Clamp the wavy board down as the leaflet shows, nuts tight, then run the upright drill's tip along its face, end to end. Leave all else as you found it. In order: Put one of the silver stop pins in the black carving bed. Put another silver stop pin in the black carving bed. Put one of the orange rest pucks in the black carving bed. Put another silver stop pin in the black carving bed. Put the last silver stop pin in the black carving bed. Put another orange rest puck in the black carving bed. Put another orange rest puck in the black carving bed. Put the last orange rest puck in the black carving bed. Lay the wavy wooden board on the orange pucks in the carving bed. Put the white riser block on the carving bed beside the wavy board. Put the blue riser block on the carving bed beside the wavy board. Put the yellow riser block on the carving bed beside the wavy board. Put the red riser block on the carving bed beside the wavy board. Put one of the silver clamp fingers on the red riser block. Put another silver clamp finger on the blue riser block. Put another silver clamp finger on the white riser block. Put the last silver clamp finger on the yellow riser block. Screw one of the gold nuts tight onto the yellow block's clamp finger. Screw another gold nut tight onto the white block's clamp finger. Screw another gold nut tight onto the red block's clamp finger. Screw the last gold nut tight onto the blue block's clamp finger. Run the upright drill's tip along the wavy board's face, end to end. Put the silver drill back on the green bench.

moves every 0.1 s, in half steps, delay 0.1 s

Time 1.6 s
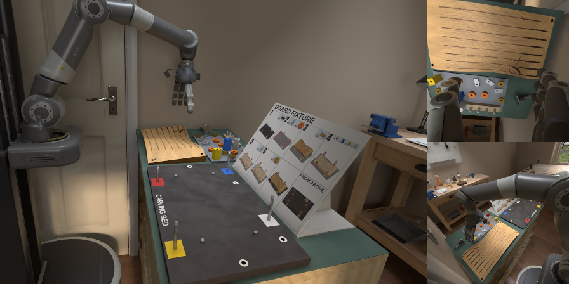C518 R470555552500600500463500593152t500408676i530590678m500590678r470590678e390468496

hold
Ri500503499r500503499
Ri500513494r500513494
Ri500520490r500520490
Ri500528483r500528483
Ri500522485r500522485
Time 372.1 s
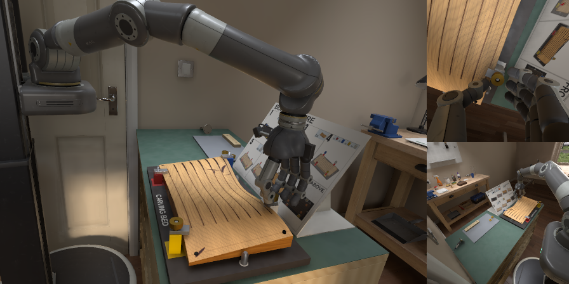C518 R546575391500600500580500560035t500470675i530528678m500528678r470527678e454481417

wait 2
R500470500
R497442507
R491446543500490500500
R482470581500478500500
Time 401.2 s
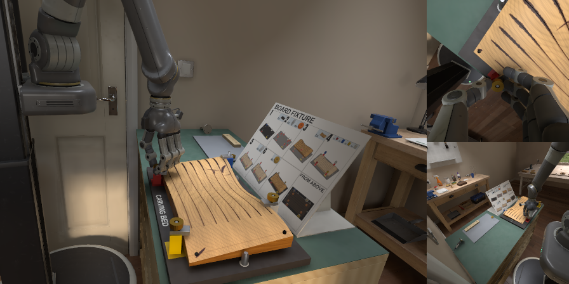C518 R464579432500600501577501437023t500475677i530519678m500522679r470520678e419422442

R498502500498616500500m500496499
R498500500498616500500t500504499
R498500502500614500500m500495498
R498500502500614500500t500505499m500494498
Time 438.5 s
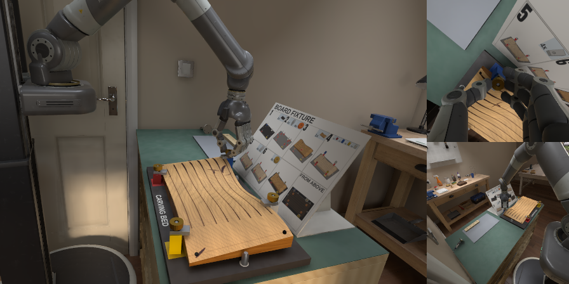C518 R520573463500600500577501437023t500476676i530518677m500523678r470518677e446439464

R502498498500616500500i500499500m500494499
R502498498500616500500r500499500
R502498498498616500500m500493498
R502498498498614500500t500507498
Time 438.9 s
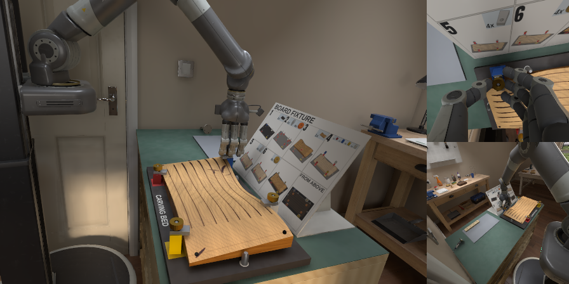C518 R520573463500600501499501400023t500477675i530518677m500523678r470518677e446440474

R500498498500614500500e500506539
R500498498500614500500
R500498498498608500500t500505499m500495499
R498498500498566500500t500502499m500498500
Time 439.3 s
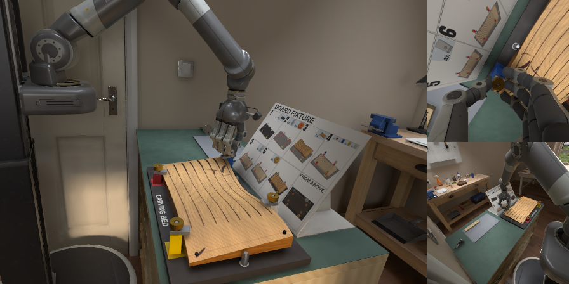C518 R520573463500600501423500436023t500477676i530518677m500523678r470518677e446442483

R498496498500522500500t500499500i500501500m500501500r500501500
Rt500498500i500503500m500502500r500503500
Rt500497499i500504500m500504499r500504500
Rt500497499i500505500m500504500r500505500
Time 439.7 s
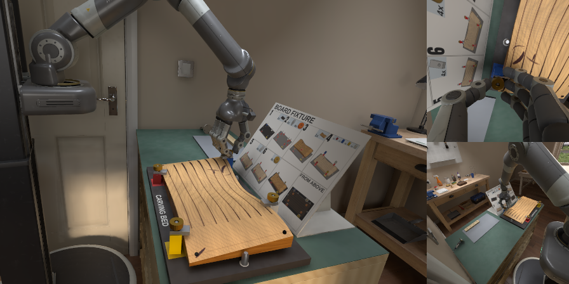C518 R520573463500600500412500453026t500475676i530519677m500524679r470518677e446443487

Rm500502500
Rt500498500
Ri500503501r500503501
Ri500503501r500503501
R500500500500492500500i500503501r500503501
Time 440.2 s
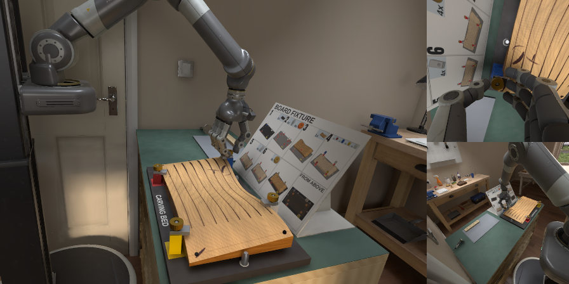C518 R520573463500600500412500452032t500472675i530523677m500527678r470523677e446443487

R500500500500450500500
R502500500500408498500
R502500500500388498500i500501500
R500500500500386500500e500488449
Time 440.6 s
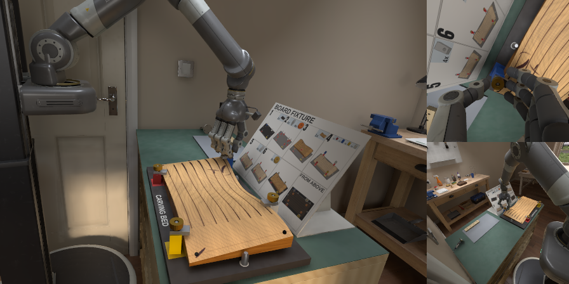C518 R520573463500600500435500424032t500472675i530526678m500527678r470526678e446441483

R500500500500386500500
R502498500500384500500
R500500500500384502500
R500500500500386500500
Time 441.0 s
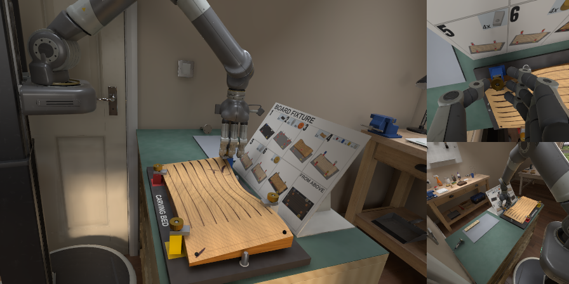C518 R520573463500600500518500402032t500472675i530527678m500527678r470526678e446439473

R500500500500386500500
R500498500500386500500
R500500502500386502500
R500500502500386502500
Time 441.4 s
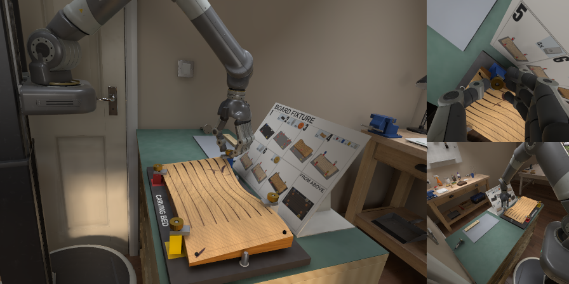C518 R520573463500600499587499452032t500472675i530527678m500527678r470526678e445439464

R500500500500388500500e498506453
R500500500502390500500
R500500500502390500500
R500500500500390500500
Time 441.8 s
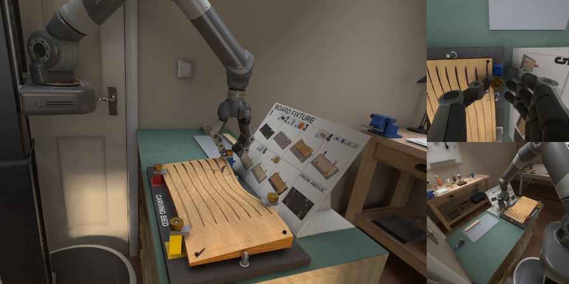C518 R520573463500600500594500535032t500472675i530527678m500527678r470526678e445440455

R498500500498392500500
R498500500500392500500
R498500500500392502500
R500502500500390500500
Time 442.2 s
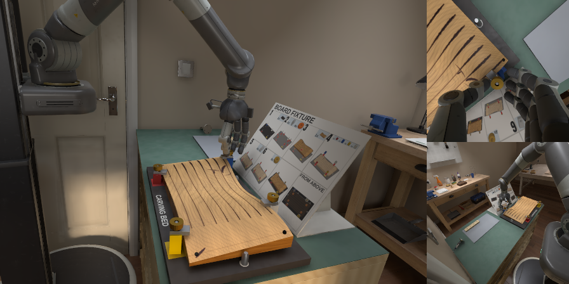C518 R520573463500600500546500589032t500472675i530527678m500527678r470526678e445441447

R500502500500392500500
R498500500500394500500
R498500500500396500500t500504501i500495500m500494500r500496501
R498502500500396500500e501518463
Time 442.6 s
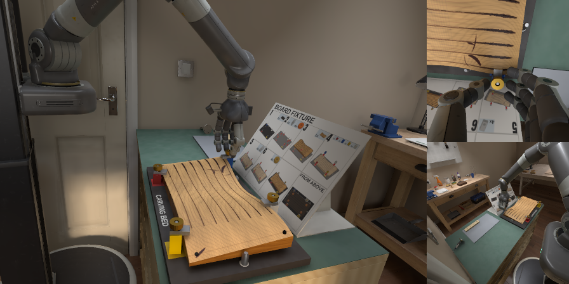C518 R520573463500600500455500589032t500472675i530527678m500527678r470526678e445444440

R500502500500408500500t500504500i500495500m500494500r500495500e500526451
R500502500500450500500t500501499i500499499m500499499r500499499
R500500500500486500500t500505498i500499499m500498499r500498499
Rt500509497i500497499m500495498r500496499
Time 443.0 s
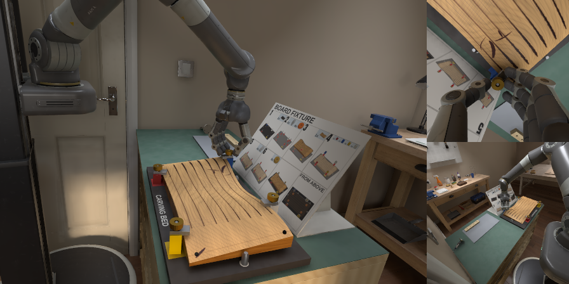C518 R520573463500600500412500547025t500474676i530522678m500523679r470522678e445448432

R500500500t500510497i500496499m500494498r500495499
R500500500500514500500t500513495i500494498m500492497r500494498
R498500500500554500500t500516494i500494498m500490497r500494498e500484531
R498500502500590500500t500514494r500496498
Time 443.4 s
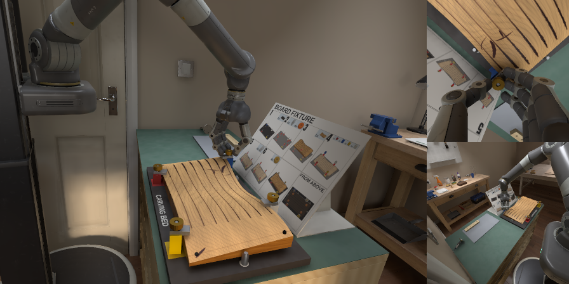C518 R520573463500600500412500547023t500477675i530519677m500523678r470518677e445448433

R498498502500604500500t500515495i500496499m500488497r500496499
R498498502500606500500t500514496i500498500r500498500
R499498504500606500500t500513496r500499500
R499498506500606500500t500511496r500501500
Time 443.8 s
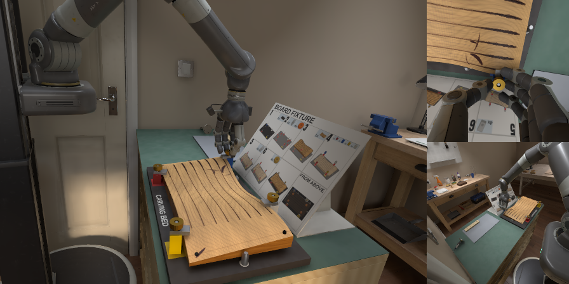C518 R520573463500600500468500595022t500479675i530513675m500524678r470513675e445444441

R501500506500608500500t500509497i500501501m500490498r500502501
R501498504500610500500t500508497i500503501m500492498r500503501
R501498504500610500500t500506498i500503501r500503501
R503500504500610500500t500505498i500503501m500493498r500503501
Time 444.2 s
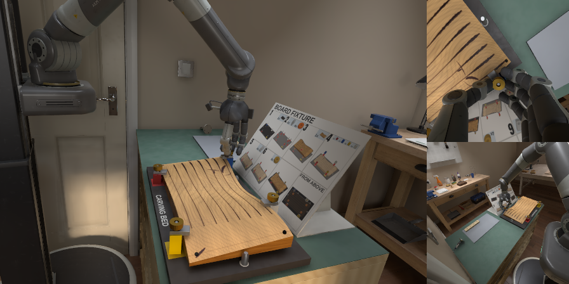C518 R520573463500600500538500592022t500478675i530514676m500523679r470514676e445442448

R505500503500612498500t500504499m500492498
R503498504498612498500t500506498e501494535
R502498502500612500500t500508498r500499500
R502500500500614500500t500509497
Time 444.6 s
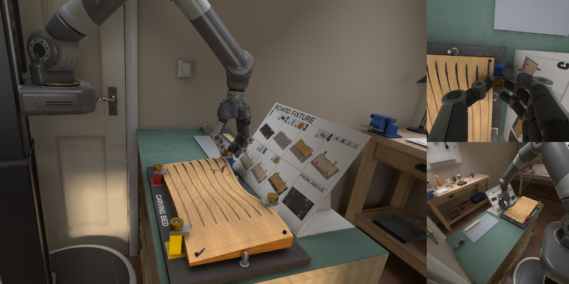C518 R520573463500600500597500523023t500476676i530517677m500522678r470517677e445440456

R502500500500616500500i500499500m500492498
R504500501500616498500
R504498499500616498500t500508498
R502498500500616500500t500507498m500493498r500501500
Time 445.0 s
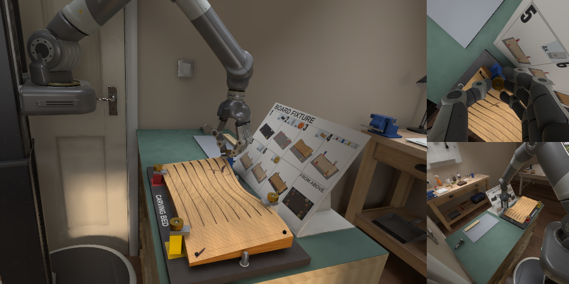C518 R520573463500600500580500440022t500476676i530516677m500522679r470516677e446439464

R502500500500616500500i500501500
R502500498498616500500t500506498m500494498
R502500498498616500500
R502500498500616500500
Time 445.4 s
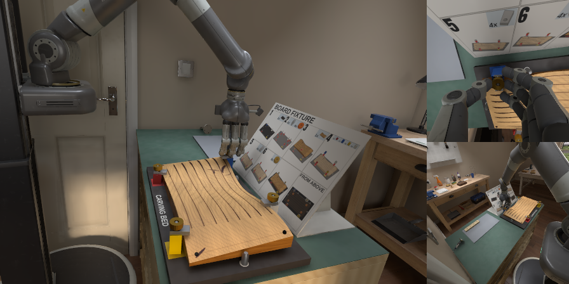C518 R520573463500600500504500400023t500476676i530517677m500522679r470516677e446440474

R500498498500616500500m500493497e500506539
R498500498500616500500m500492497
R498500500498596500500t500504499m500495499
R500500500498552500500t500501500m500500501
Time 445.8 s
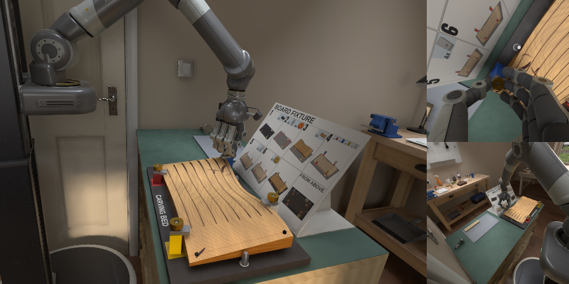C518 R520573463500600501433500426023t500476676i530517677m500522678r470516677e446442483

Rt500499500i500501500m500502500r500501500
Rt500497500i500503500m500503500r500503500
R500500498t500496500i500505500m500504500r500505500
Rt500495500i500507501m500504500r500507501
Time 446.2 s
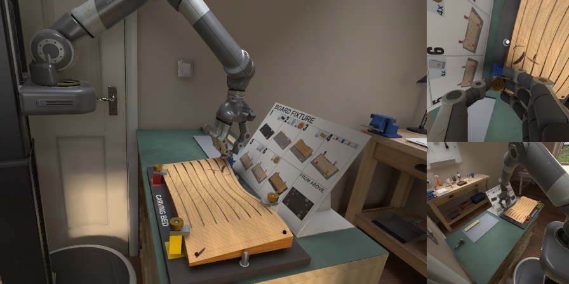C518 R520573463500600500412500453027t500474676i530518677m500525679r470517677e446443487

Rt500497500i500506501m500502500r500507501
Ri500505501
Rm500499499r500504500
Ri500502500r500502500
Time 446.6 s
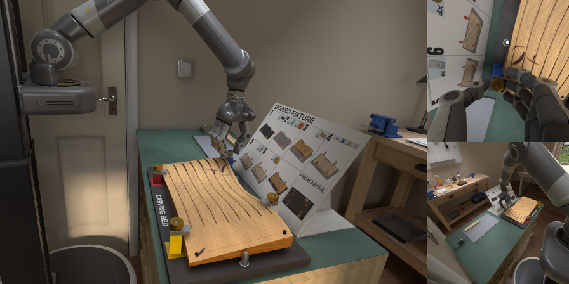C518 R520573463500600500412500452034t500471676i530525678m500528679r470525677e446443487

hold
Ri500501500
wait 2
R500500500500484500500
R500500500500442500500
R500498500500406500500
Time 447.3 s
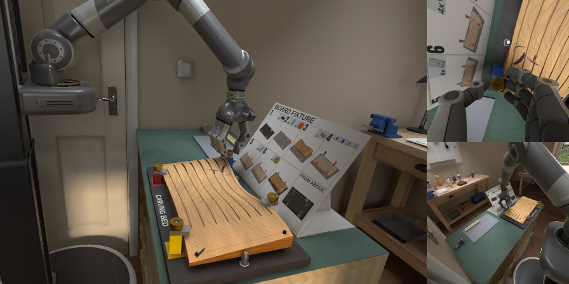C518 R520573463500600500415500448033t500471676i530527678m500527678r470526677e446443486

R500498498500394500500
R500500498500392500500
R500500500502392500500
R500500500500392500500e500492451
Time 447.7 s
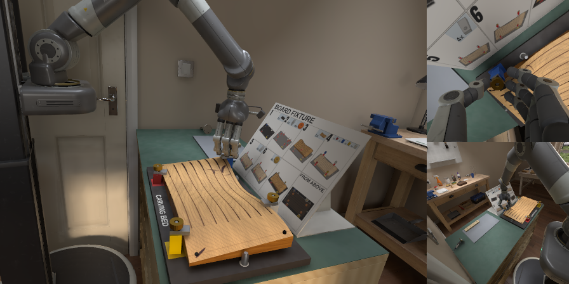C518 R520573463500600500475500403033t500470676i530527678m500527678r470526677e446440478

R502500500500392500500
R502500500500394500500
R500500500500394500500
R500498502500394502500
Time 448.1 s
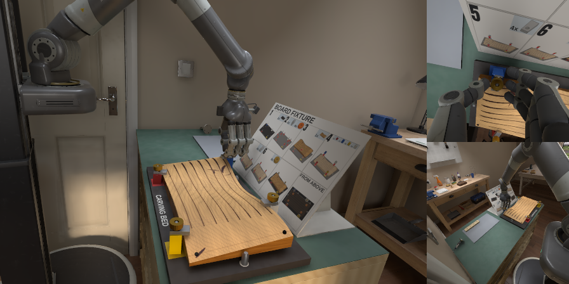C518 R521573463500600500554499416033t500470676i530527678m500527678r470526677e446439468

R500498500500394502500
R500500500500392500500
R498502502502392500500
R498500502500394500500
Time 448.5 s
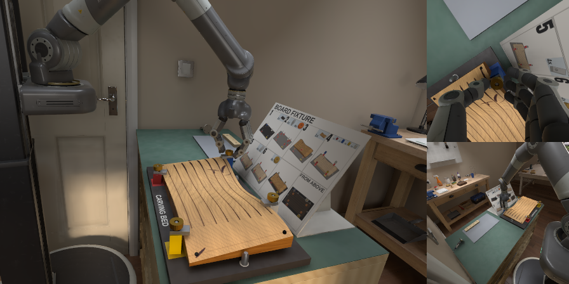C518 R521573463500600500599500483033t500470676i530527678m500527678r470526677e445439460

R500500500500394500500
R502500500500394502500
R504500501500392500500e502514459
R507500503500392500500
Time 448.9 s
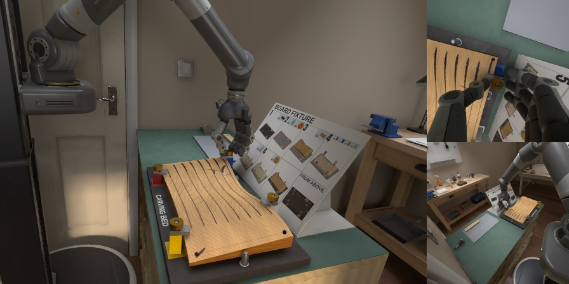C518 R521573463500600500579500561033t500470676i530527678m500527678r470526677e445440453

R507500503500394500500
R507500505500394500500
R507500505500392500500
R507500503500410500500t500506499i500495500m500495500r500496500
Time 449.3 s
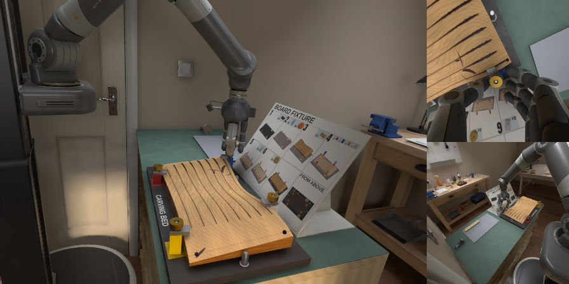C518 R522573464500600500509500600033t500470676i530527678m500527678r470526677e446444445

R504504501500452500500
R502506500
Rt500505500i500495500m500495500r500496501
Rt500504500i500496500m500495500
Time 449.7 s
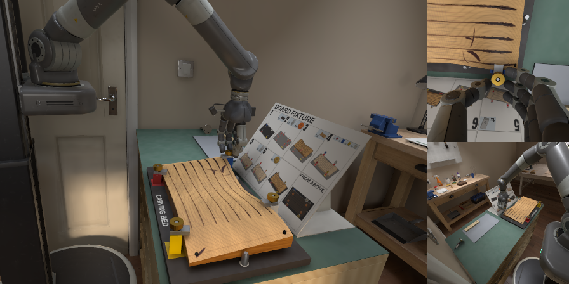C518 R523574464500600500467500594024t500475676i530522678m500522678r470523677e447446442

Rt500504500i500495500m500495500r500496500
Rt500505500i500495500m500495500r500494500
Rt500499500i500495500m500500499
Rt500499500i500495500m500501500r500495500
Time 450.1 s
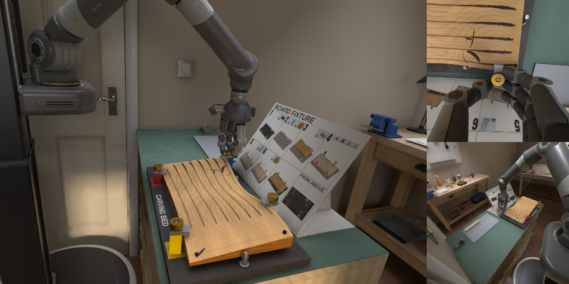C518 R523574464500600500468500595017t500478676i530517678m500519678r470519678e447446442

Ri500495500r500494500
Ri500501500
Ri500501500r500495500
Rr500494500
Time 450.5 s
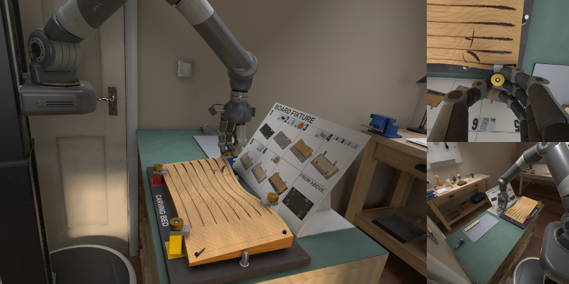C518 R523574464500600500468500595019t500477676i530514678m500520678r470513678e447446442

Rt500509497i500494498m500495498r500496498
Rt500518493i500489496m500490497r500493496
R500500500500506500500t500515494i500491497m500492497r500496497
R500500500500520500500t500516494i500491497m500491497r500496498
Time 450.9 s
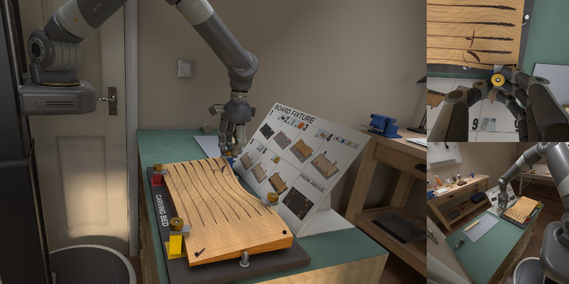C518 R523574464500600500468500595015t500480675i530513678m500518678r470506676e447446442

R500498500500532500500t500518492i500489496m500489496r500497498
R500498498500536500500t500520491i500488495m500488495r500496498
R500498498500538500500t500523490i500487495m500486495r500495498
R500498498500538500500t500525488i500486494m500484494r500495498
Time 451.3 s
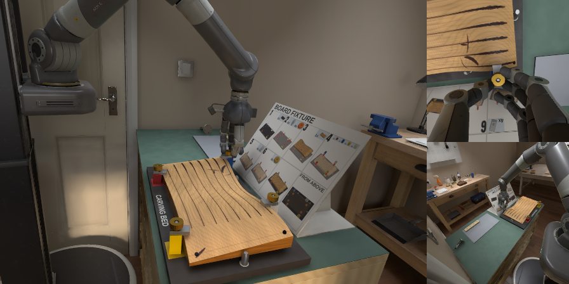C518 R523574463500600500484500599014t500481675i530512678m500518678r470502674e447445443

R500498498500536500500i500485494
R500498500500536500500
R500498500500538500500
R500498500500540500500
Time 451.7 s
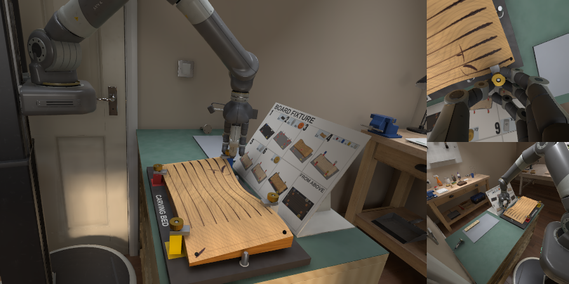C518 R523574462500600500511500599013t500482675i530512678m500518678r470497672e447445445

R500498500500538500500e499496506
R500498500500538500500
R498498500498540498500
R496498501498538500500i500482492m500487495
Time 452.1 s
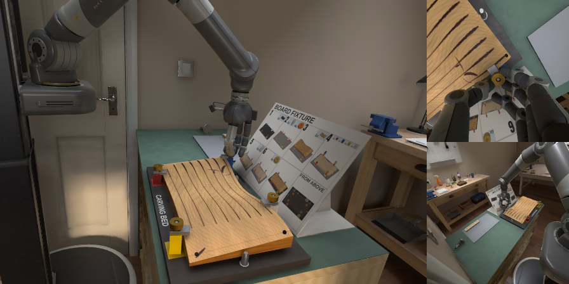C518 R523574461500600501541499591010t500482675i530513678m500516677r470497672e447444446

R494498501500538500500
R494498501500540500500
R494498501500540500500
R495498503500538500500t500522489i500483493m500489496
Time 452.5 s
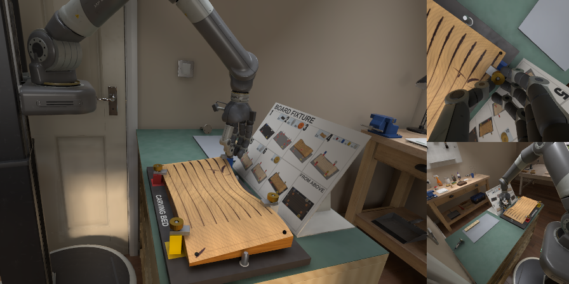C518 R523574461500600500565500576009t500483674i530514678m500515677r470497672e447443449

R495498503498534500500t500514494i500490496m500493498
R495498505498520500500t500502499i500498499m500499499
R497496507t500499500i500501500m500501500r500501500
Rt500498500i500502500m500501500r500503501
